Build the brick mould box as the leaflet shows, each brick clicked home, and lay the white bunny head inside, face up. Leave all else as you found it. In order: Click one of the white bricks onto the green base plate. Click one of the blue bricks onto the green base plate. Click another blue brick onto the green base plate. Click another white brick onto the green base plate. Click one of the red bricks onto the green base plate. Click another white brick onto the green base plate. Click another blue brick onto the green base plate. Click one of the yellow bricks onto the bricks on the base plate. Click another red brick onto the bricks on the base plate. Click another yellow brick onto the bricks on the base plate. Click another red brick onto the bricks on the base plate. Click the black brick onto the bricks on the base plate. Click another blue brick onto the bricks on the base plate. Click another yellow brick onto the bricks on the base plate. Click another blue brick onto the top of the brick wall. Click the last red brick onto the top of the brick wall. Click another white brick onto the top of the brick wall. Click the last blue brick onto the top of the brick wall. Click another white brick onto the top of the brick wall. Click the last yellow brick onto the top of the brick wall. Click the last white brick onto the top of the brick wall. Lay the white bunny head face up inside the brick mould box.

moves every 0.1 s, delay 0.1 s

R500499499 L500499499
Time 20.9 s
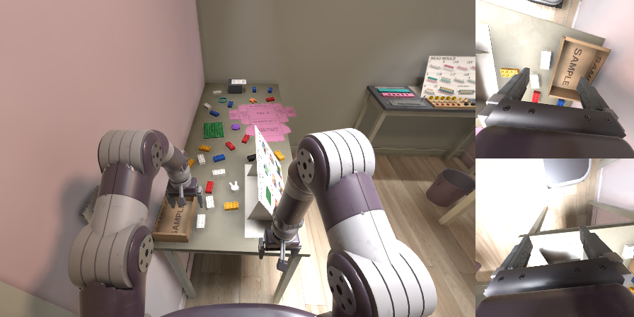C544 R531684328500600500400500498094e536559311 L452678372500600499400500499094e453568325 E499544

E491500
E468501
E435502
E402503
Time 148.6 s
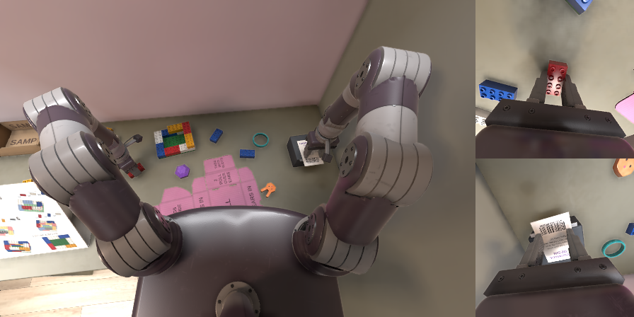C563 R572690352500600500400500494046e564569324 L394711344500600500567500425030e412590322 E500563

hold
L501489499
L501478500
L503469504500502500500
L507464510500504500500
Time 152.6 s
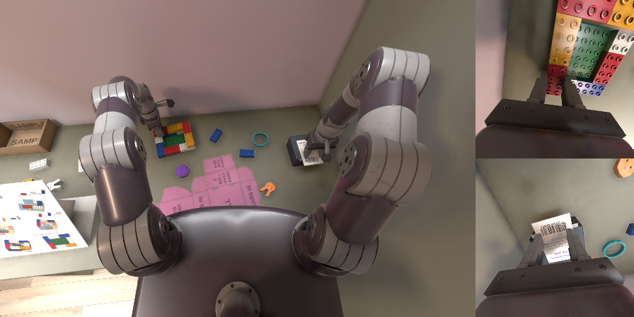C563 R571690353500600500400500494046e563569325 L414705389500600500528500404030e429601340 E500563

L500512499499500504500
L500507499500500503500
L500502499500500500500
L500501499
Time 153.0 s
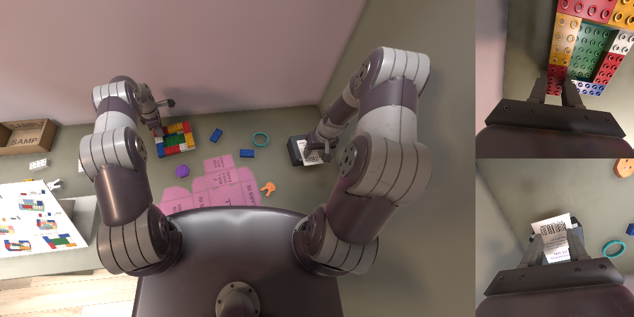C563 R572690353500600500400500494046e564569325 L415705389499600500528500404030e430601340 E500563

hold
L500500498
hold
L500500498500500499516
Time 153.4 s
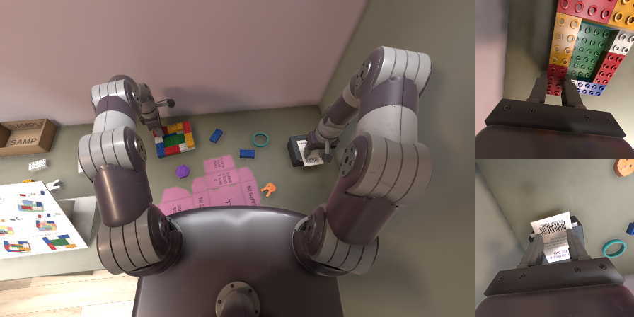C563 R572690352500600500400500494046e564569324 L415705388499600500528500404030e431600339 E500563

hold
hold
hold
hold
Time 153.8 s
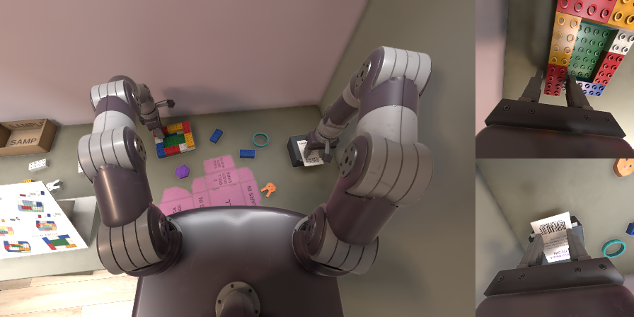C563 R572690352500600500400500494046e564569323 L415705388500600500528500404046e430600339 E500563

L500493499
L500486498500501500500
L499482494500503500500
L497481489500505500500
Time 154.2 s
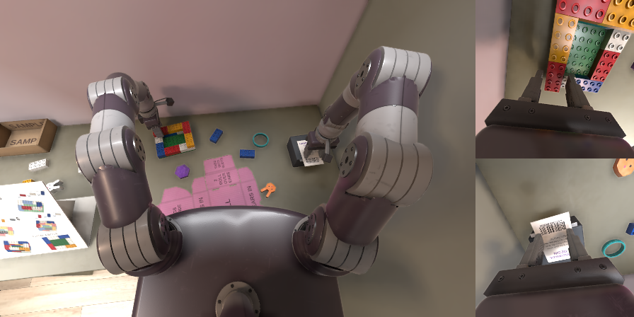C563 R572690352500600500400500494046e564569323 L415702387500600500527500404046e430598338 E500563

L492486480500509500500
L488494471500513500500
L487498465500517500500
L486499462500518500500
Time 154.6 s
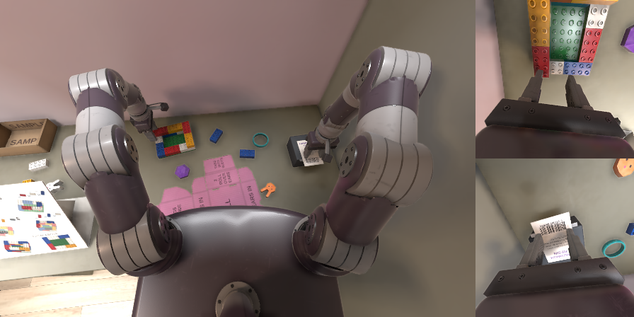C563 R572690352500600500400500494046e564569324 L410697376500600501507500400046e427586333 E500563

L485500461499518500500
L485500462499518501500
L485500462500519501500
L485499462500519500500
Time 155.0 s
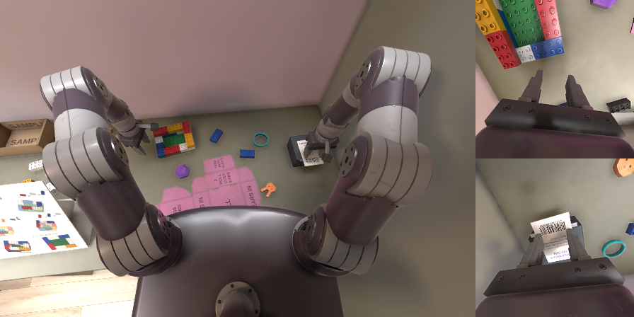C563 R572690352500600500400500494046e564569324 L404697361500600500483500402046e423582328 E500563

L485499461499518500500
L485500461499518501500
L485500463499518501500
L486500462499518500500
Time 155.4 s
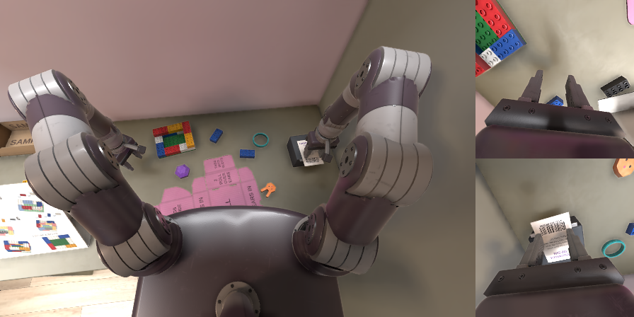C563 R572690352500600500400500494046e564569324 L398697345500600500456500410046e417577320 E500563

L485499462500519500500
L485499462500519501500
L485500462499518501500
L485500462499518500500
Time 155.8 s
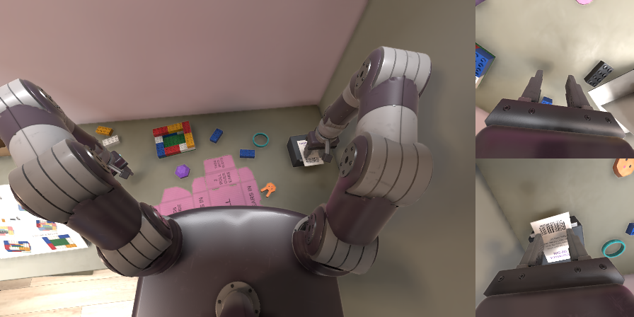C563 R572690352500600500400500494046e564569324 L392697329500600501432501426046e411575311 E500563

L486501463499518500500
L486503466499517501500
L489506473499513501500
L493507482500508500500
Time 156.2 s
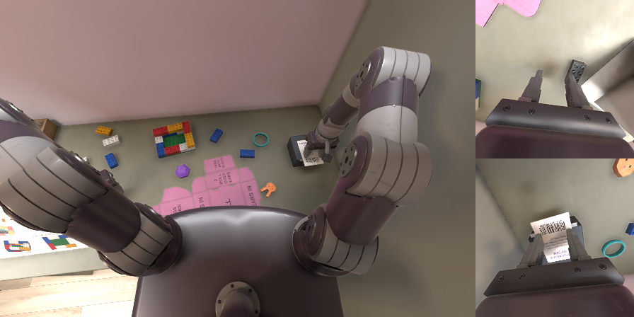C563 R572690353500600500400500494046e564569324 L386698314500600500416500446046e404574302 E500563

L496507490500504500500
L499506496
L500503499
hold
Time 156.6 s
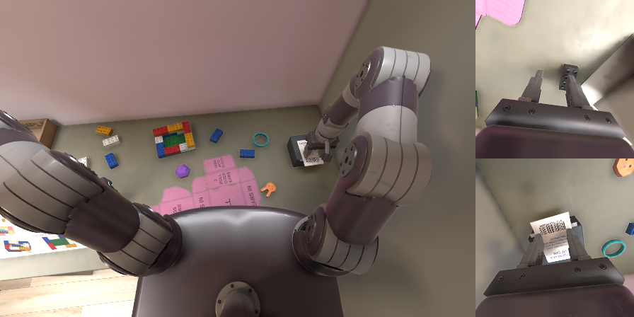C563 R572690353500600500400500494046e564569324 L384702310500600500413500451046e401577300 E500563

hold
hold
L498499498499500502497
L494499498498501504500
L489500498496501507500
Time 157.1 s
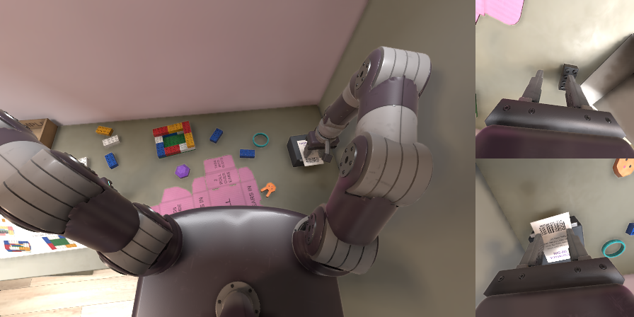C563 R572690353500600500400500494046e564569324 L384702310499600499413499451043e401577300 E500563

L484501497494500510500
L483504497494500511500
L484507497495500510500
L490511498497500507500
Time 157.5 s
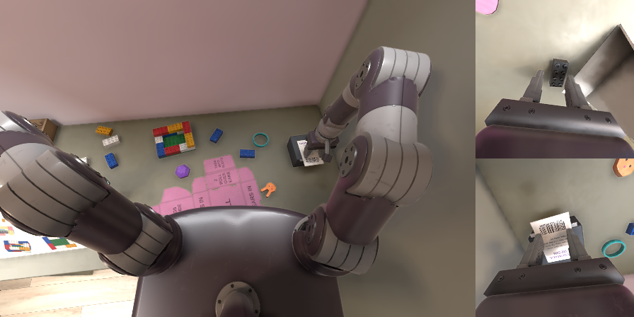C563 R572690353500600500400500494046e564569324 L377703309487599492413485452043e407581299 E500563

L496514498
L499514499
L500511499
L500506499500500501500
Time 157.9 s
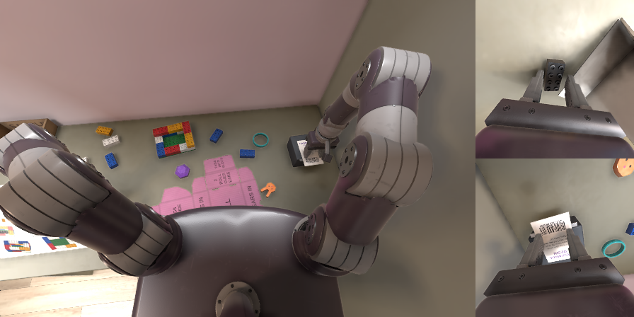C563 R572690353500600500400500494046e564569324 L375709309481598489414478453043e408588299 E500563

L501502499
hold
hold
L500499499500500500460
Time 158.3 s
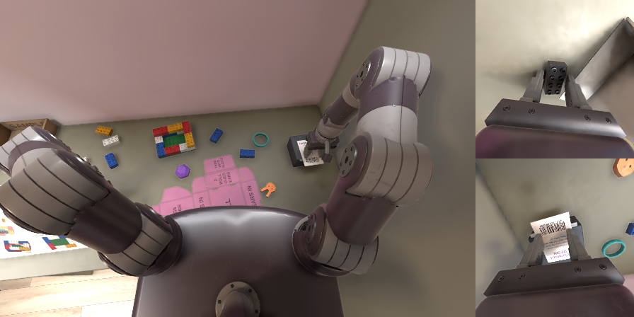C563 R572690353500600500400500494046e564569324 L375711309480597489415477453043e409590299 E500563

L500499499500500500460
L500500499500500500460
hold
hold
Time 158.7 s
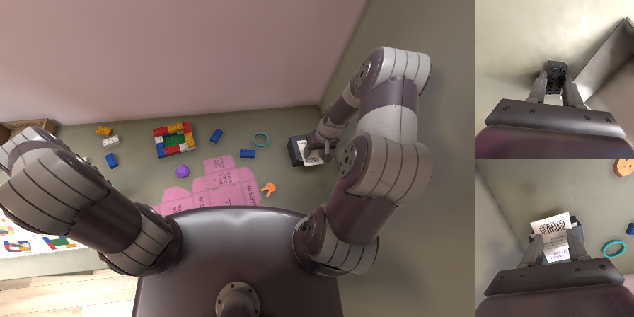C563 R572690353500600500400500494046e564569324 L374711309480597489415477453032e409590299 E500563

hold
L501494499
L501489499
L501483499
L501480499
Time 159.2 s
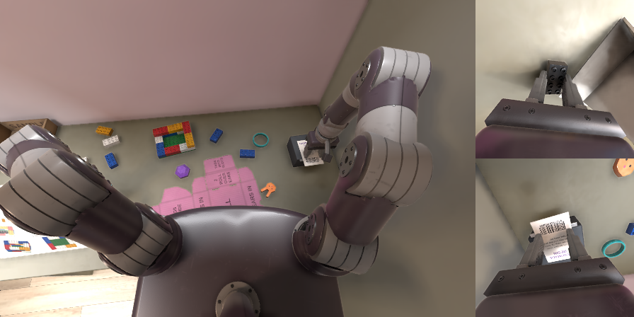C563 R572690353500600500400500494046e564569324 L375709309480597489415477453032e409588299 E500563

L503482499501500498500
L506486500502500496500
L510493501503500494500
L514498502504500492500
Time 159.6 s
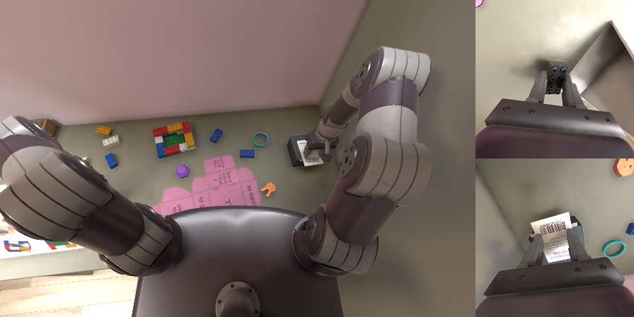C563 R572690353500600500400500494046e564569324 L376701309484598491414482453032e408579299 E500563

L515500502505500490500
L515500501505500490500
L512500500504499493500
L508499500503499496500
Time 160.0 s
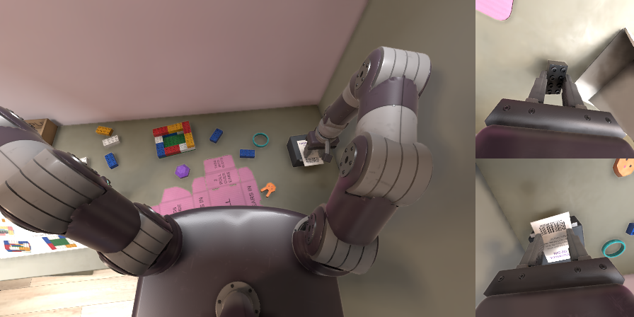C563 R572690353500600500400500494046e564569324 L382701310496600497413495452032e402576301 E500563

Re500500499 L504499500502500498500e492498502
L502499499
hold
hold
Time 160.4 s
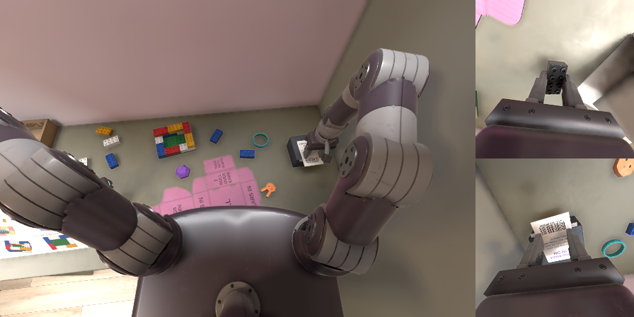C563 R572690353500600500400500494046e564570324 L384702310500600500413500451032e399576302 E500563

L502493502500499500500
L505487505500497500500
L512484512500492500500
L520483519501487499500
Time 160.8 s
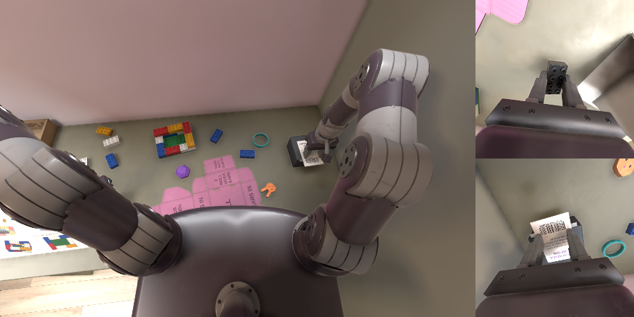C563 R572690353500600500400500494046e564570324 L386698312500600500415500448032e402572303 E500563

L525488525501483499500
L526495528500481500500
L527499529500481499500
L527499529501481499500
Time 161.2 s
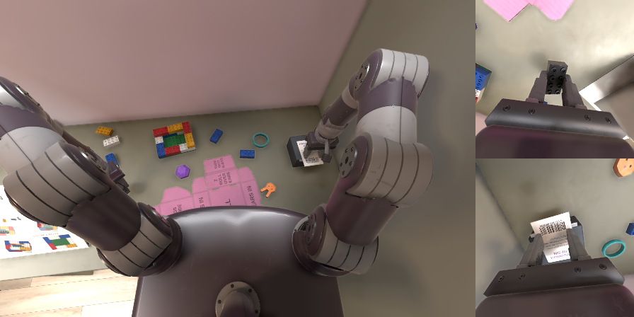C563 R572690353500600500400500494046e564570324 L394694322499600499428499430032e409569309 E500563

L528499529501481499500
L528499529501481500500
L528500529501480500500
L527500530501480499500
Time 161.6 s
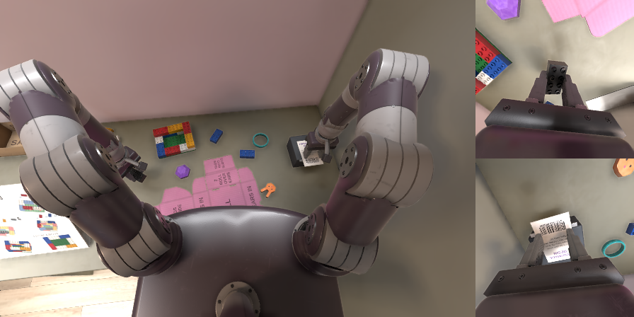C563 R572690352500600500400500494046e564570324 L406694335499600500451499413032e418570318 E500563

L527499530501481499500
L527499529501481499500
L528499529500480499500
L527499530500481499500
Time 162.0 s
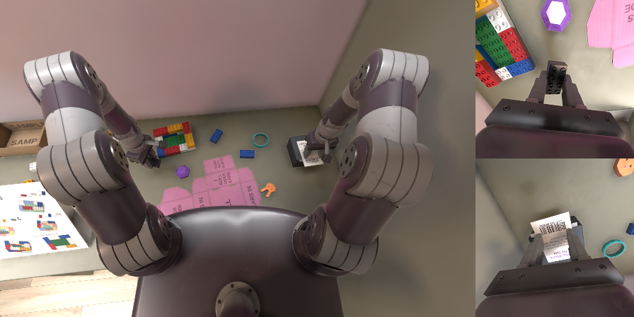C563 R572690352500600500400500494046e564570324 L419694349500600500483500402032e430572326 E500563

L527499530501481499500
L527500529501481500500
L526502527501481500500
L524503526501483499500
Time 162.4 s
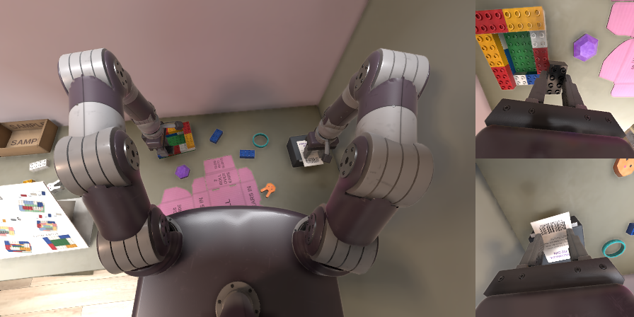C563 R572690352500600500400500494046e564570323 L430694362499600499511500401032e439575332 E500563

L518504519501488499500
L510506511500492500500
L505506504500496500500
L501504501
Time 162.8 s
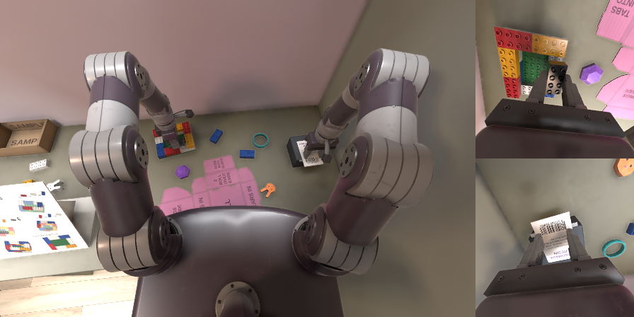C563 R572690352500600500400500494046e564570323 L437697369500600499527500404032e442578334 E500563

hold
hold
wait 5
L500498499499500499500
L500496499498500499500
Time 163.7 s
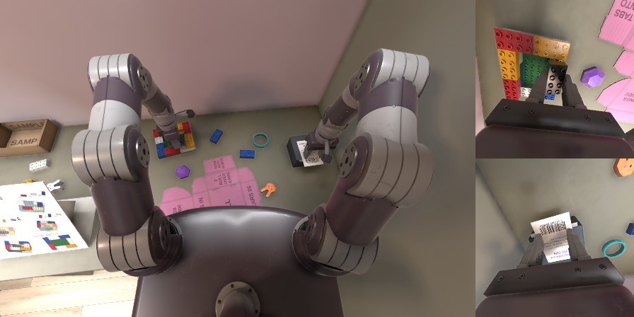C563 R572690352500600500400500494046e564570323 L437698370500600500528500404032e443580335 E500563

L500497499494500498500
L500498499490500497500
L500499499489500497500
L500499499489500497500
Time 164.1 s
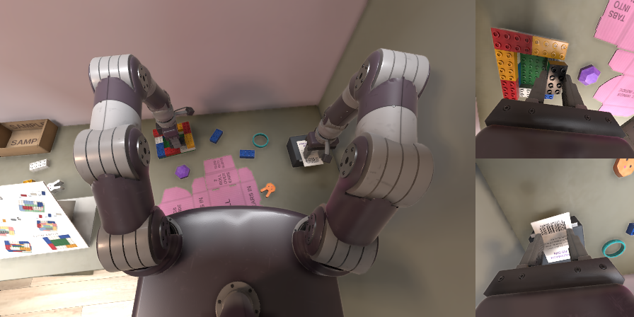C563 R572690352500600500400500494046e564570324 L437697370503599489528488405032e442583337 E500563

L500499498492500497500
L500499498496500498500
hold
hold
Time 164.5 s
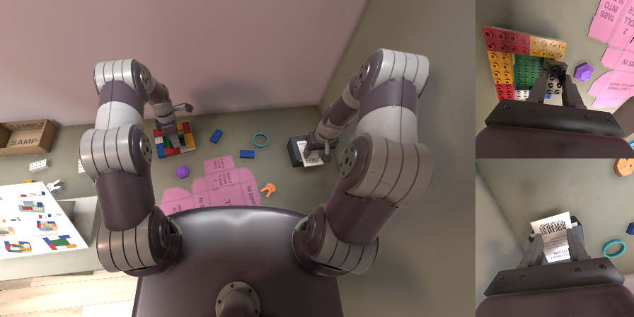C563 R572690352500600500400500494046e564570323 L437697369507597479527478406032e441586338 E500563

hold
hold
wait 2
L498504499
L498508499
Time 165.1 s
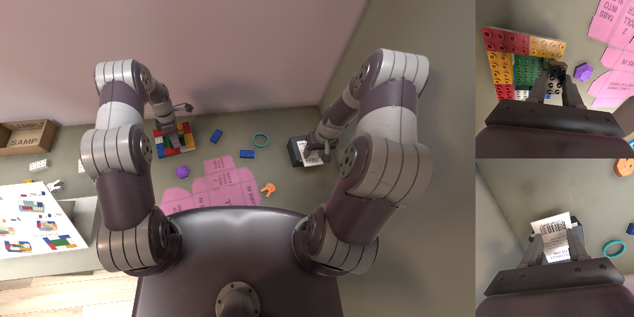C563 R572690352500600500400500494046e564570323 L437697369507597479527478406032e441586339 E500563

L498510499
L499510499
L501508500
L502507500
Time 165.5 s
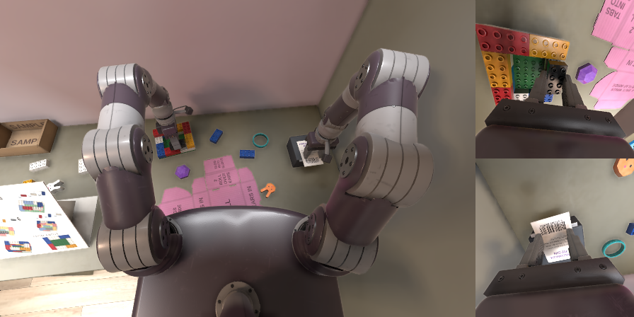C563 R572690352500600500400500494046e564570323 L436702369507597478527478406032e440590340 E500563

L501505499
L501503499
L500502499
L500502499
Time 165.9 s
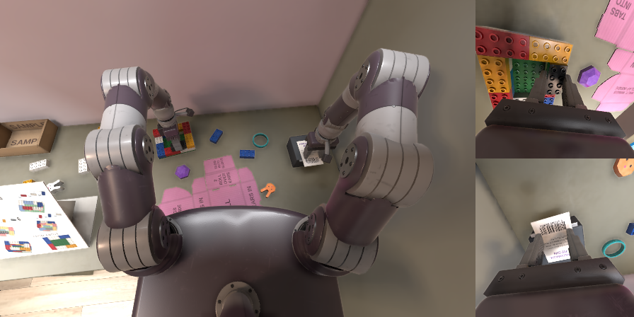C563 R572690352500600500400500494046e564570323 L437704369507597479527478406032e440592340 E500563

L500504499
L500508499
L500512499
L500517499
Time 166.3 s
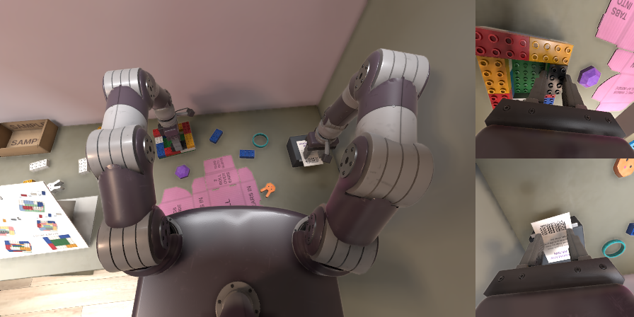C563 R572691353500600500400500494046e563570324 L436704370506597478527477407032e440593342 E500563

L500517499502500498500
L499516499502500497500
L499513499500501500500
L500512499498501504500
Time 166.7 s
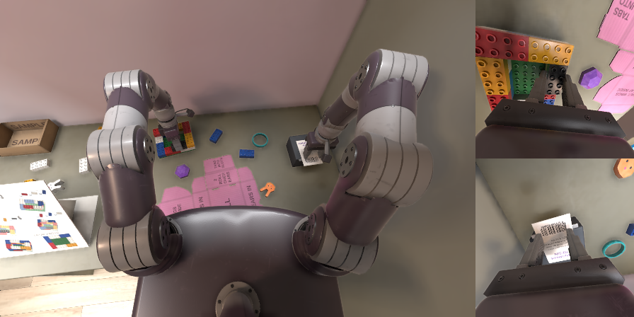C563 R571691353500600500400500494046e563570325 L436705371507598480528479406032e439594342 E500563

L500507498499500502500
L500502498500500499500
L500501498
hold
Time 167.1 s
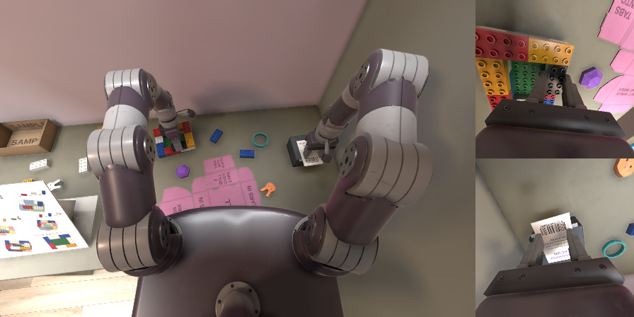C563 R572690353500600500400500494046e564570324 L437705370505598480527479406032e441593341 E500563

hold
hold
L500501498499500499514
hold
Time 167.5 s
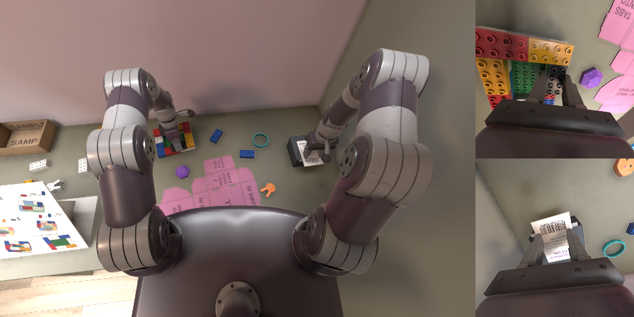C563 R572690352500600500400500494046e564570324 L437705370505598480527479406031e441593341 E500563

hold
hold
L500497499501500500500
L499492500506500501500
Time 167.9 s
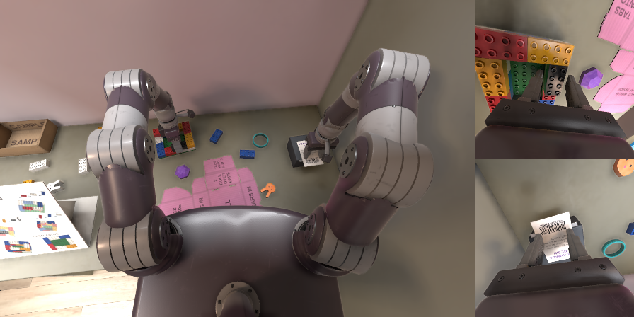C563 R572690352500600500400500494046e564570323 L437706369506598479527478406046e441593340 E500563

L499486502511500503500
L499481502513500504500
L499480502513500504500
L499486501509500502500
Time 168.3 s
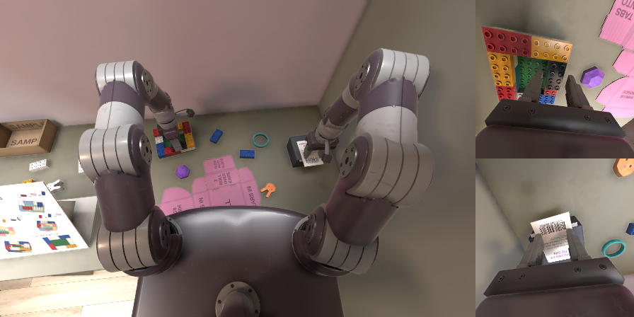C563 R572690352500600500400500494046e564570323 L437701370502600492528492404046e442584337 E500563

L500494500
hold
hold
hold
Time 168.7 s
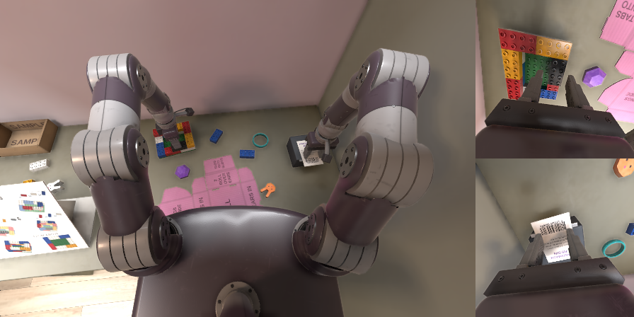C563 R572690352500600500400500494046e564570324 L437697371500600500528500404046e442580335 E500563

hold
hold
B501506500
B501517500
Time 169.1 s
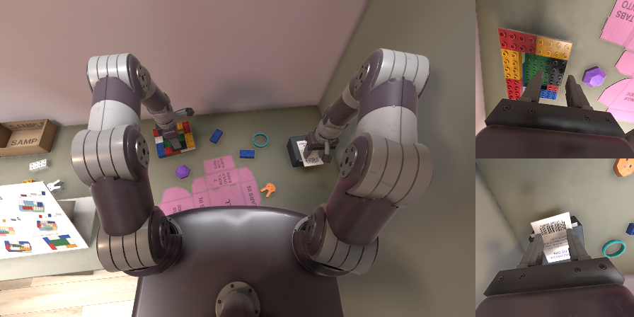C563 R572690352500600500400500494046e564570323 L436697371500600500528500404046e442580335 E500563

L497500500500500500500 B502529499
B503540499
L496500499 B505550499
B505557499
